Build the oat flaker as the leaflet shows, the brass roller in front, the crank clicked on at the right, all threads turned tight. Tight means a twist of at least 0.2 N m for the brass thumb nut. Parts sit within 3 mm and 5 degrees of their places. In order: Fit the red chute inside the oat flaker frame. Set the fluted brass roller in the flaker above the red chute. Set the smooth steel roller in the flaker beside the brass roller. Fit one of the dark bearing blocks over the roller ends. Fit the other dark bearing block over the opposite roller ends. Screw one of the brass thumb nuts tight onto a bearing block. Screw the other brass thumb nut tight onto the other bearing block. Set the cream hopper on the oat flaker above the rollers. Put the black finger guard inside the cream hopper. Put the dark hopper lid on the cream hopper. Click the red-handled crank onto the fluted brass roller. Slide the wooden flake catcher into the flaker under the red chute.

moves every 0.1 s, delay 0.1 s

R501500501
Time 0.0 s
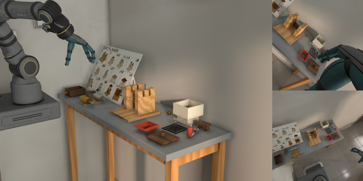C516 R447567572500600500583500556080t513490603i518589604m503590605e362525597

Rt500499500i500502500
Rt500493497i500508496m500505498
Rt499487493i500515491m500512493
Rt500483489i500518488m500516490
Rt499486489i500516489m500515489
Rt499491492i500512490m500511491
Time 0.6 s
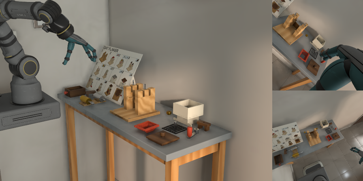C516 R447567572500600500583500556080t512475595i518602598m503603598e362525597

Ri500508492
Rt501498498i500506494
Ri500504495
Ri500503496
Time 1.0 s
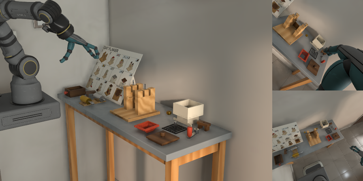C516 R447567572500600500583500556080t512469589i517610592m503611591e362525597

Ri501502496
hold
hold
R502500501i500497502m500499501
R505501503t500506505i500488509m500493505
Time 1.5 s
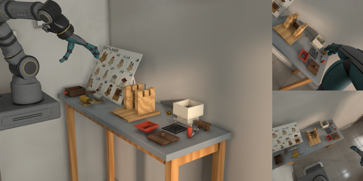C516 R447567572500600500583500556080t513469589i518612589m503611590e362525597

R509503505t500511508i500487510m500488509
R518510510500499500500t500511508i500488508m500488509
R526519515500498500500i500494504m500495504
R533529520500497500500t500504503i500496502m500495503
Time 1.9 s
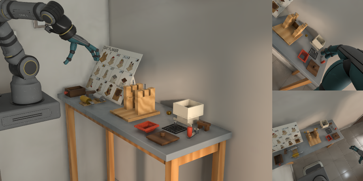C516 R451569575500600500583500556080t513479597i518598599m503600599e365525596

R537537522500497499500t500503502m500497502
R538542523t500497498i500497501m500497501
R539544523500498499500t500494496i500500501
R539544523500498499500t500501500i500501500
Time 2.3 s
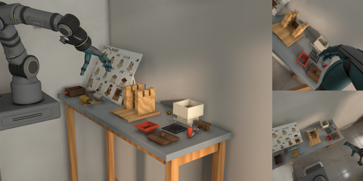C516 R464583582500600501581499559080t513480598i518595601m503596601e374526591

R539544523500497499500i500500499
R539545524500497498500t500508504i500496501m500498501
R539545524t500501501i500501500m500501501
R539544524500498499500t500501500i500500501m500501500
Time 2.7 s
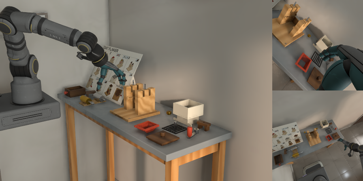C516 R479599591501600501578498562080t513484600i518594601m503595602e387532584

R539544523500498499500t500505502i500496502m500498501
R539545523500497499500t500499500i500500499m500501500
R539545523500497498500t500498500i500502499m500501500
R539545524
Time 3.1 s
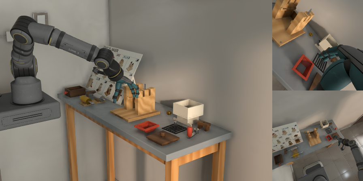C516 R493615599501600502576498565080t513485601i518593601m503596602e403542580

R538544523500498499500
R536541522500498499500
R532537519500498499500
R524528515
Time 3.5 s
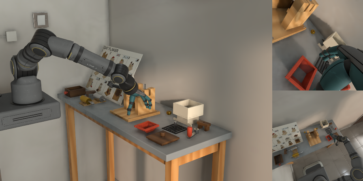C516 R506631607502600503574497567080t513483600i518596601m503596602e418555581

R516519510500499499500
R509509505
hold
hold
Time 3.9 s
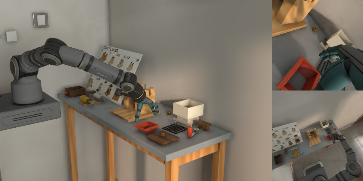C516 R512638611503600503573496568080t513483600i518596601m503596602e423560583

R500500500
hold
R500502500
R499511501
R499521501e505510500
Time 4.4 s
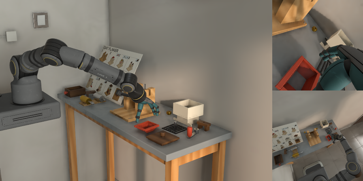C516 R512638611503600503573496568080t513483600i518596601m503596602e423560582

R499524501e505511500
R500519501
R500511501
hold
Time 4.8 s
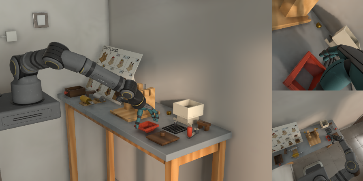C516 R512646611503600503573496568080t513483600i518596601m503596602e424564582

hold
hold
R501499500t500508503i500493503m500494503
Rt500513505i500488505m500488504
Rt500513504i500488504m500487503
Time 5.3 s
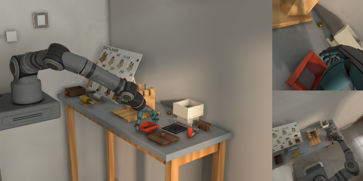C516 R512647611503600503573496568080t513486601i518592602m503594603e425564582

Ri500491502m500490501
Rt500499500i500502499m500500501
Rt500506501i500501500m500499500
Rt500513502i499497501m500498500
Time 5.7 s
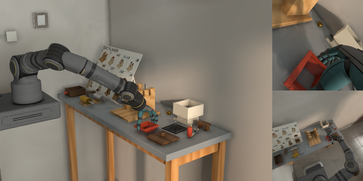C516 R512647611503600503573496568080t513489603i518587604m503587606e425564582

Rt500513502i499494501m500496500
Rt500514503i499489503m500490500
hold
Rt500516503i500487503m500488500
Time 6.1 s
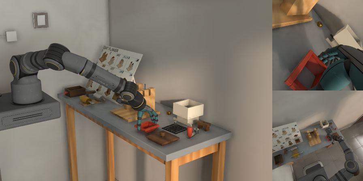C516 R512647611503600503573496568080t513492604i517587604m503587605e425564583

Rt500518503i500488503
Rt500518503i500489502m501490500
hold
R500493500500500499500
R502480498500501498500
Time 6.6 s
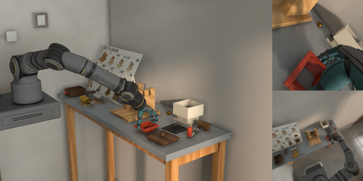C516 R512646611503600503573496568080t512491604i518586605m504585605e424564582

R504463495501502496500
R506449492502504493500
R508440489503505491500
R510437487503505490500i500491502
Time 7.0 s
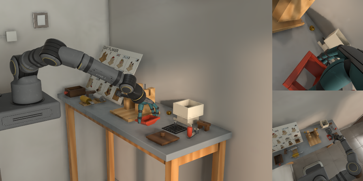C516 R514632609510599504575490565080t512491604i518585605m504585605e419556581

R510437487502505490500
R510438487502505490500
R510438487503505490500e484480503
R510437487503505490500e485482504
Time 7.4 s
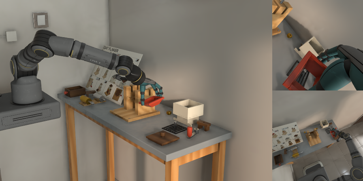C516 R518609604522597506577479560080t512491604i518585605m504585605e412548581

R508436489502505489500
R503437492501505489500
R499437494501504489500
R496436496500504489500
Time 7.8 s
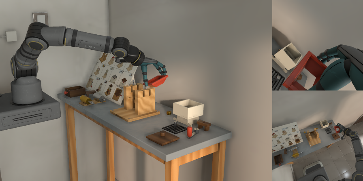C516 R520585600536593506577467554080t512491604i518585605m504585605e406541582

R495436497500503489500
R494436497500503489500
R493437499500503489500
R492437502499503489500
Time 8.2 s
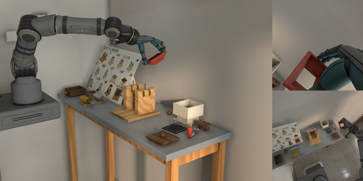C516 R519561598549587505574456551080t512491604i518585605m504585605e399535585

R490438507498503489500
R487439514497502490500e481480519
R484441519496501490500
R483442523496501490500
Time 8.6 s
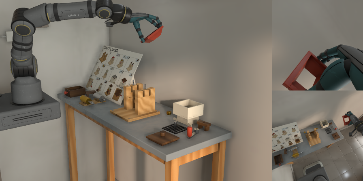C516 R515538601560580501569448550080t512491604i518585605m504585605e392528591

R484447528495500491500
R485453536494500492500
R486461545493499494500
R487469552492498495500t501518503i500492502m499491501
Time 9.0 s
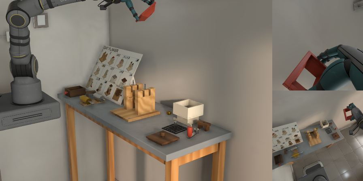C516 R509519612569572495563444553080t512491604i518585605m504585605e386522600

R491481556492498497500
R496497559492498500500
R501512559492498503500
R504524557493497505500
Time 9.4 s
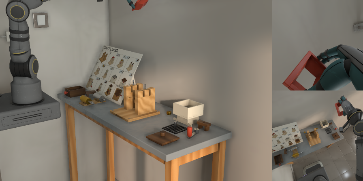C516 R505513633571570489560448560080t513492604i518586605m503586605e384518612

R507533552494497506500
R508542545495498508500
R509548538496499509500e508500551
R510551534497499510500e510504553
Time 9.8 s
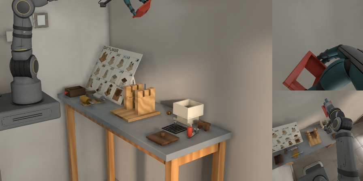C516 R507526651565575486562458566080t513492604i518586605m503586605e387517627

R510556529498499511500t499518503m501490500
R509559524499500512500
R507561519500500512500
R505561515501501512500
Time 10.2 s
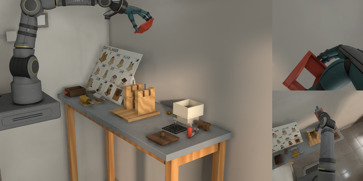C516 R510547661554583484567469567080t513491604i518586605m504586605e392520641

R504563513502501513500
R503563512502501513500
R501563511503501513500e519512519
R498562509504502513500
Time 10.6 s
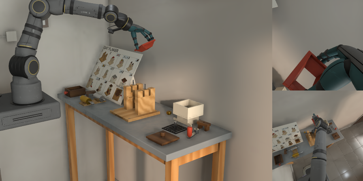C516 R511571667540591485572479566080t513491604i518586605m504586605e399524648

R494563507504503513500
R492563505505503513500
R492563504506503513500
R492562504506503513500
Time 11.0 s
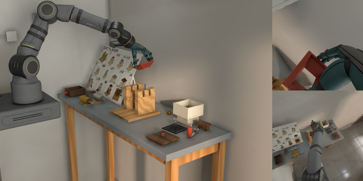C516 R508595669524597489577488562080t513491604i518586605m504586605e406528652

R493554503505503512500
R494541503504502509500
R496525502503502506500
R498512501
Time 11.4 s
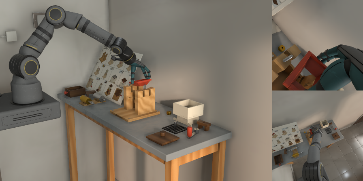C516 R505613671510599495580495559080t513491604i518586605m504586605e412533653

R499504500500500501500e501503504
hold
hold
hold
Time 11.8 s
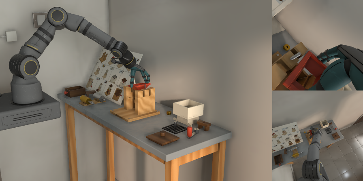C516 R505615671508600495581496559080t513491604i518586605m504586605e412533654

R501499499501500501500
R501499499503500502500
R501498498504501503500
R501499497505501503500
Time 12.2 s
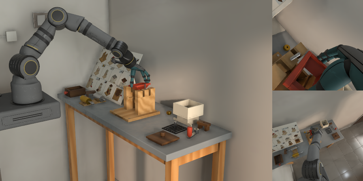C516 R505615671507600497581496559080t513491604i518586605m504586605e413534653

R500501498504500503500
R500503499
R500505500501500501500t499518503i499493502m500489501
R500505500
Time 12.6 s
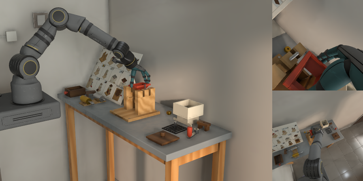C516 R505616671503600501581496558080t513491604i518586605m504586605e414534653

R500505500
R499503500
R499503501
R499503501
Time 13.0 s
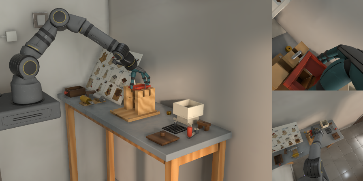C516 R505618671503600502581496558080t512492604i518587605m503586605e415534653

R500504501
R500505500
R500505500
hold
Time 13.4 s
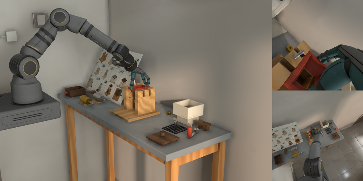C516 R505619671503600502581496558080t512492604i518587605m503586605e415535653

hold
hold
R501503499501500501500
R501507499501500502500
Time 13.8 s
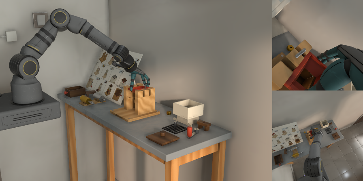C516 R504620671503600502581496558080t512492604i518587605m503586605e416535653

R501513499502500504500
R501517499503500506500
R501518498503500506500
R501517498503500505500
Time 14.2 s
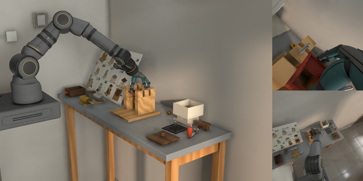C516 R505626671497600505582500558080t512492604i518587605m503586605e420539653

R501513499502500503500
R501509500
R501506500
R501503500
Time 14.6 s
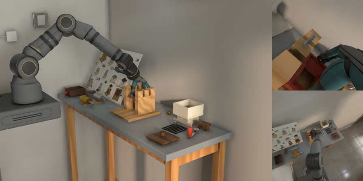C516 R505630671494600507581501558080t512492604i518587605m503586605e422541653

R500502500501500499500
R500503499502500498500
R500503499502500497500
R500503499502500497500
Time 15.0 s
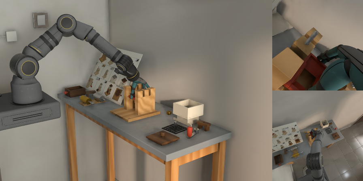C516 R505631671496600508582498558080t512492604i518586605m503586606e423541652

hold
hold
hold
Rt499514502i500494501m500492500
Rt500504501i500498500m500497500
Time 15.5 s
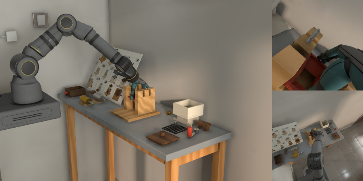C516 R505631671498600510581496558080t512492604i518586605m503586606e423541651

Rt500499500i500501500m500501500
Rt500499500i500501500m500501500
Rt500499500i500502500m500502501
Rt500499500i500502499m500502500
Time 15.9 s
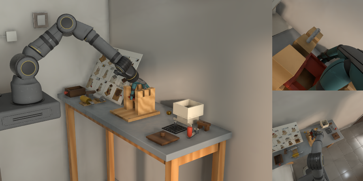C516 R505631671498600509582496558080t513489603i518588605m503587605e423541651

Rt500496498i500505497m500505498
Rt500496498i500507496
Ri500507496
Rt500500499i500504498
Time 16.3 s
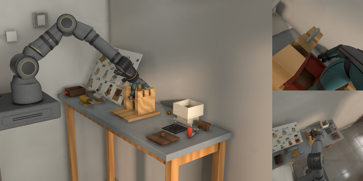C516 R505631671498600509582496558080t512485601i518591603m503593604e423541651

Rt500501500i500502499
Ri500501499
hold
hold
hold
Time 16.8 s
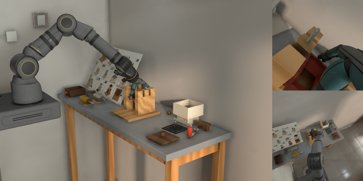C516 R505631671498600509582496558080t512486601i518589604m503593604e423541651

hold
R500495500
R500489499t500502501i500496501m500497501
R500479498t500507503i500490501m500492502
R501470497t500511503i500488500m500488501
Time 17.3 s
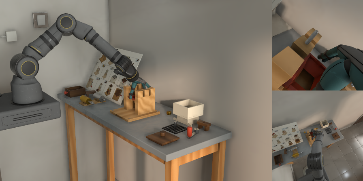C516 R505629670498600509581496558080t512487602i517586605m503591604e421539651

R501461498t500510502i500491499m500490500e485487500
R499454499t500507501i500497499m500488500e482485500
R491449503t500508500i500496500m500494500
R481447507t500506500m500494500
